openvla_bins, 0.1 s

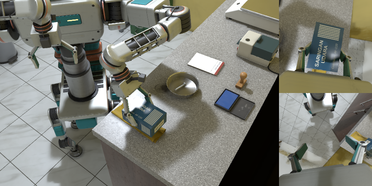R -335 -116 1160, 5 67 74, 99 -13 5, 144. L 13 84 1143, 42 80 42, -64 59 -49, 98. Camera 993, -5 -67 -74

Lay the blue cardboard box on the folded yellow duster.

128 128 128 128 128 128 255 125 130 136 128 128 128 170
